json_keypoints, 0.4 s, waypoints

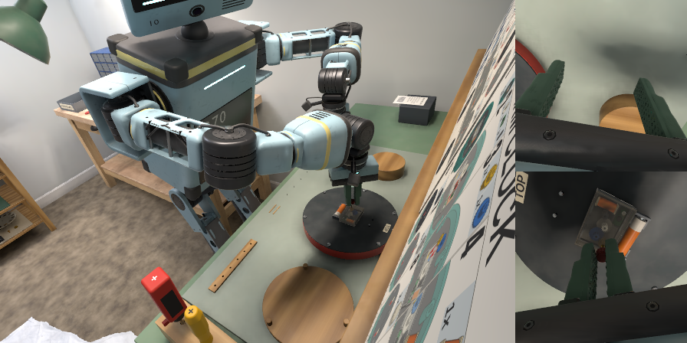R 487 5 89, 0 -1 -100, -80 -59 0, 11. L 358 188 130, 0 0 -100, 3 100 0, 72. Base. Camera 722 -583 651, -56 60 -57, 80 58 -18
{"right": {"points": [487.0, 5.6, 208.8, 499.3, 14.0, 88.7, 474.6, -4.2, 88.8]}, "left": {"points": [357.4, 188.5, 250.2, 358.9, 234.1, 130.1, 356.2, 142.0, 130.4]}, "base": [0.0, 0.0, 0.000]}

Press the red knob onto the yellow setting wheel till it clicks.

{"right": {"points": [484.4, 7.9, 201.4, 492.4, 13.1, 81.4, 476.4, 1.1, 81.5]}, "left": {"points": [357.5, 188.6, 250.2, 358.9, 234.2, 130.0, 356.3, 142.1, 130.4]}}
